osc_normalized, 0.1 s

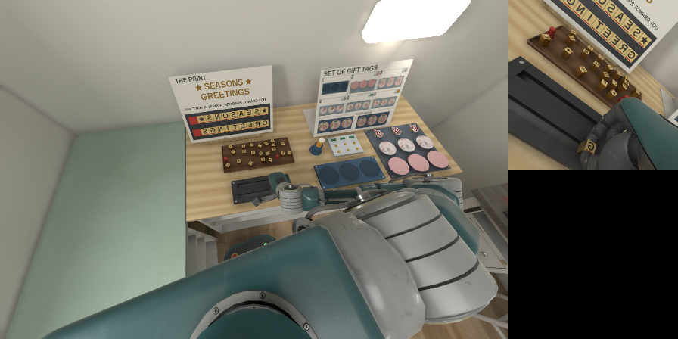R 308 -182 837, 0 0 -100, 98 -18 0, 4, tips 15 33 124, 16 59 125, 7 45 63, -10 42 56, -22 42 51. Base. Head -20 64. Camera 109 -26 1521, 41 -15 -90, -34 -94 0

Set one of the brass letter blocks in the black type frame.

[-0.005, -0.006, -0.003, 0.000, 0.000, 0.000, 1.00, 0.000, 0.000, 0.000, 0.000, 0.000, 0.000, 0.000, 0.000, 0.000, 0.000, 0.000, 0.000, 0.000, 0.000, 0.000, 0.000, 0.000, 0.000, 0.000, 0.000]
